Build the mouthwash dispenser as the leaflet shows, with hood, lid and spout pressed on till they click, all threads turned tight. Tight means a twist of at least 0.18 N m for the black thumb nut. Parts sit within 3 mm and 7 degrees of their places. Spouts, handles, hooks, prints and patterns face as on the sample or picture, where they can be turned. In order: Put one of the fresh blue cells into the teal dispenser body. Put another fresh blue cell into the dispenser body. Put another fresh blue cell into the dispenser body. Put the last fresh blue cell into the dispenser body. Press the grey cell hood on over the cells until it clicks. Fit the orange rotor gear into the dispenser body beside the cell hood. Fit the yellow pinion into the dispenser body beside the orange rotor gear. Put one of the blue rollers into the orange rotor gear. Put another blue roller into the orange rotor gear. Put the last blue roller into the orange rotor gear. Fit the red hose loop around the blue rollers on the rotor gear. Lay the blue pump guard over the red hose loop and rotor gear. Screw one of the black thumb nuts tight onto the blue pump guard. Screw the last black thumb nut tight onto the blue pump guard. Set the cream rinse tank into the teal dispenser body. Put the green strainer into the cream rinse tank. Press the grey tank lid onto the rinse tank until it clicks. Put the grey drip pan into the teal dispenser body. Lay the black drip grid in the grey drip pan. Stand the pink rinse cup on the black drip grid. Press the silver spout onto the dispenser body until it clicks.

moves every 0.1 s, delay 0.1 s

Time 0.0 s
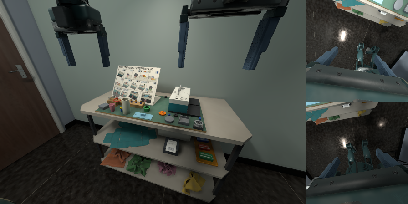C526 R528511302500600500598500480110e576480249 L452514330499600500598501480110e411487273 E513526

hold
R500499500 L500499500
R500495500e500495500 L500495500e500495500
R500490500e500489500 L500490500e500489500
R500485500e500484500 L500485500e499485500
R500481500e500481500 L500482500e500481500
R500478500e500480500 L500478500e501479500
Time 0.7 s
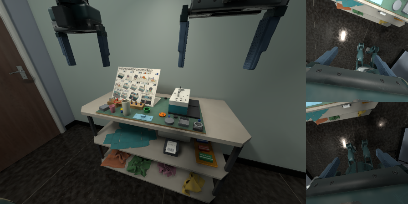C526 R528510302500600500598500480110e576479249 L452513330499600500598501480110e411486273 E513526

R500474500e498480501 L500474500e503478500
R500477500e499480501 L500476500e502479500
R500481500e500480500 L500480500e500480500
R500481500e500480500 L500481500e499481500
R500480500e500480500 L500480500e500480500
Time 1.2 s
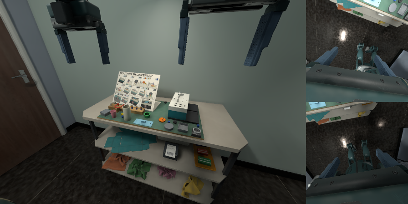C526 R528509302500600500598500480110e575480249 L452512330499600500598501480110e412487273 E513526

R500479500e500480500 L500480500e500480500
R500480500e500480500 L500481500e500480500
R500480500e500480500 L500480500e500480500
R500481500e500480500 L500480500e500480500
R500480500e500480500 L500480500e500480500
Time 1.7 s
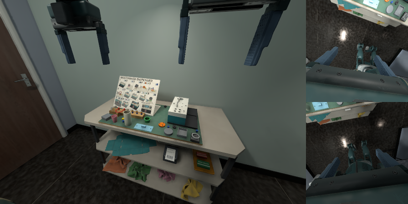C526 R528509302500600500598500480110e575478249 L452512330499600500598501480110e412486273 E513526

R500481500e500480500 L500481500e500480500
R500480500e500480500 L500480500e500480500
R500481500e501480500 L500481500e499480500
R500480500e500480500 L500480500e500480500
R500479500e500480500 L500479500e500480500
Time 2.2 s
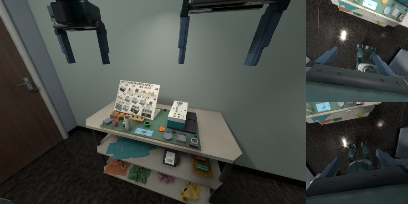C526 R528509302500600500598500480110e575480249 L452512330499600500598501480110e412487273 E513526

R500480500e500480500 L500480500e500480500
R500481500e500480500 L500481500e499480500
R500480500e500479500 L500480500e500479500
R500479500e500479500 L500479500e500479500
R500480500e500479500 L500480500e500480500
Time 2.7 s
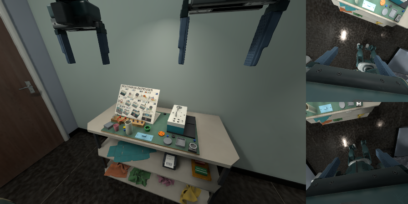C526 R528509302500600500598500480110e575478249 L452512330499600500598501480110e412486273 E513526

R500483500e501480500 L500483500e498481500
R500487500e503481499 L500487500e497482500
R500492500e502488499 L500492500e498488500
hold
hold
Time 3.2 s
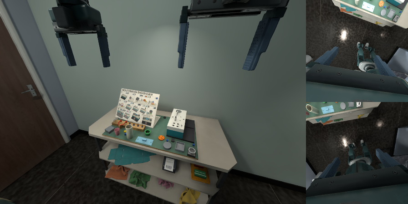C526 R528511302500600500598500480110e576480249 L452514330499600500598501480110e411487273 E513526

hold
R500499500 B504504503
L500499500 B511511508
B518518513
B524524517
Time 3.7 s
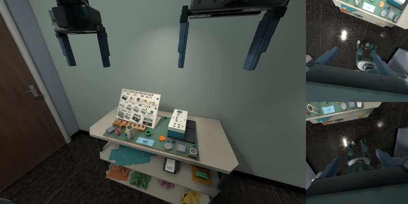C526 R528510302500600501598500480110e574480251 L452513330499600500598501480110e409487274 E513526

B528529520
B531532523
B532533524
B531531523
B528528521
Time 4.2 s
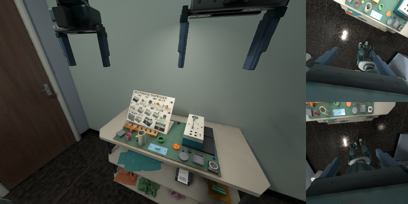C526 R528511302500600500598500480110e575480251 L452514330499600500598501480110e409487274 E513526

B524524517
B519519513
B512512509
B505505505
B505504504
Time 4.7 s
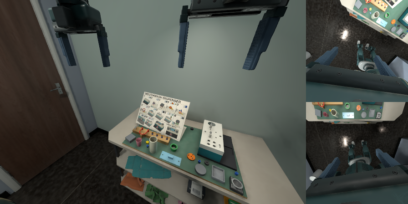C526 R528511302500600500598500480110e576480248 L452514330499600499598500480110e411487272 E513526

B514510508
B524519515
B533526521
B538530524
B541532525
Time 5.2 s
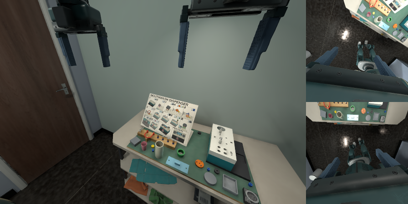C526 R528511302500600500598500480110e576480248 L452514330499600500598501480110e411487273 E513526

B540532525
B536529523
B530524520
B521517514
B511509508
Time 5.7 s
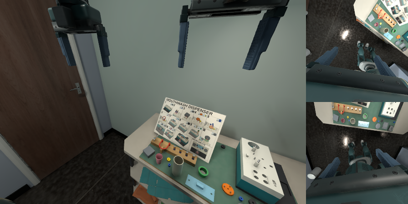C526 R528511302500600500598500480110e576480249 L452514330499600499598500480110e411487273 E513526

B506504504
B511505506
B523512513
B536520520
B545525525
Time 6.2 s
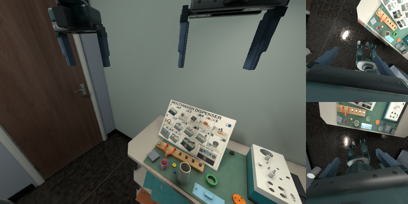C526 R528510302500600501598501480110e574480253 L452513330499600500598501480110e409487276 E513526

B549528527
B549528528
B543525525
B535520521
B525513514
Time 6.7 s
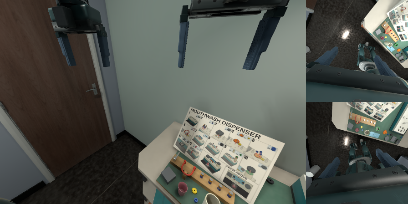C526 R528511302500600500598500480110e576480248 L452514330499600499598501480110e411487272 E513526

B512506507
hold
hold
hold
hold
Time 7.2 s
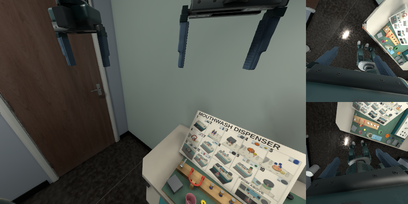C526 R528510302500600500598500480110e576480249 L452513330499600500598501480110e411487273 E513526

hold
hold
hold
E496501
E477508
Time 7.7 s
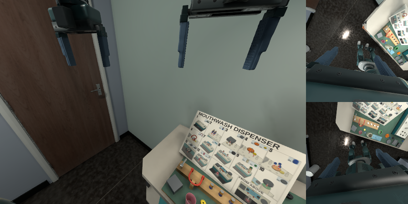C526 R528510302500600500598500480110e576480249 L452514330499600500598501480110e411487273 E513526

E446518
E413530
E386538
E374543
E379541
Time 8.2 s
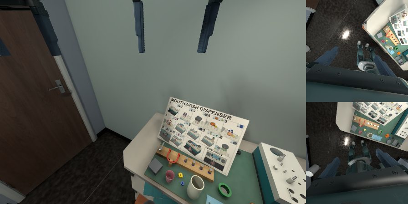C534 R497507307500600500598500519110e562477276 L416511303499600499598501519110e400484235 E490533

E400534
E434522
hold
hold
hold
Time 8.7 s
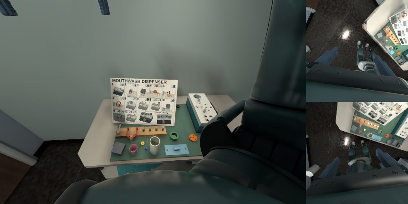C542 R465504299500600500582500558110e536473297 L392507262500600499582501558110e405481194 E466542

hold
hold
hold
R502497504500504500460
R504497509500509500460
R506513514500514500460
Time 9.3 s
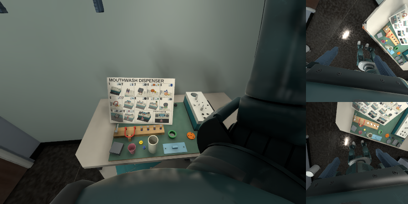C542 R464503300500600500583500555103e536473298 L391507260500600499581501559110e406481192 E465542

R508532517500517500460e515507517
R508544518500518500460e517511522
R508549518500518500460e515514525
R507550517500518500460e513517528
R507551516500517500461e511518526
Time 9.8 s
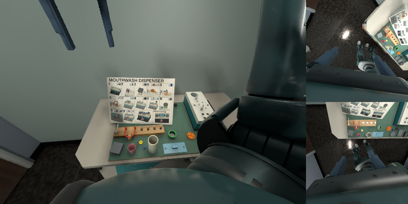C542 R468524309500600500597500526058e543480310 L391507260500600499581501559110e406481192 E465542

R508552516500517500500e510515519
R508550517500517500500e508516518
R507550517500517500500e506519521
R507551516500517500500e504517518
R507551516500517500500
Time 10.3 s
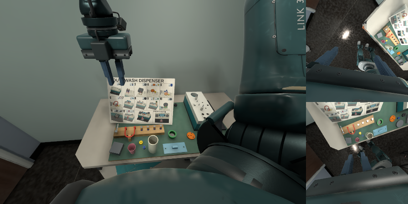C542 R472552319500600500600500493024e547489321 L391507260500600499581501559110e406481192 E465542

R507551516500517500500e502523520
R507551516500517500500e503532525
R508551517500517500500e504534524
R508551516500517500500e503533521
R507551516501516500500e502536520
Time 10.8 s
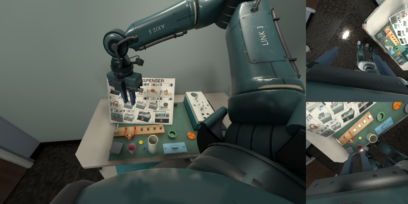C542 R475578327500600500593500464024e547501331 L391507260500600499581501559110e406481192 E465542

R507551516501516500500e503537518
R507550516500516501500e503535514
R507551516500516501500e504539513
R507552515500516500500
R506552513501514500500e498535508
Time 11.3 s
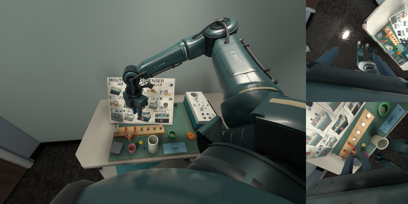C542 R479606336499600500577500437024e549522340 L391507260500600499581501559110e406481192 E465542

R505549511501511500500e498535506
R503543507500507500500e495528504
R501535502e492518502
R500520500
hold
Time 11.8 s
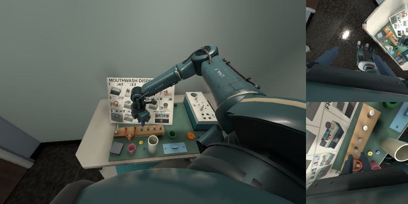C542 R481633341500600500565500424024e545539343 L391507260500600499581501559110e406481192 E465542

hold
hold
hold
hold
R498513501
R497525502
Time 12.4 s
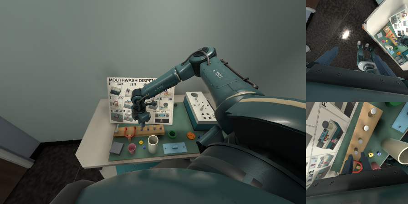C542 R481634341499600500565500424024e544540343 L391507260500600499581501559110e406481192 E465542

R498526501e493519500
R499519501e499518500
R500510500e501512500 Le500499500
hold
hold
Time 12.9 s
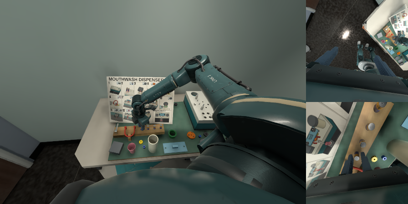C542 R480643341500600500565500424024e543546343 L391506260500600499581501559110e406480192 E465542

hold
R500500500500500500476
R500500500
hold
hold
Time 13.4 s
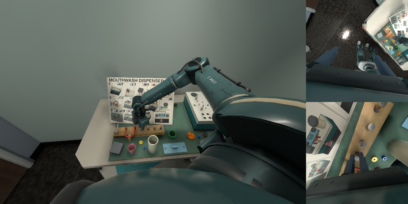C542 R480644341500600500565500424014e543547343 L391507260500600499581501559110e406481192 E465542

R500499500
R500495500
R500489500
R500485500
R501481500
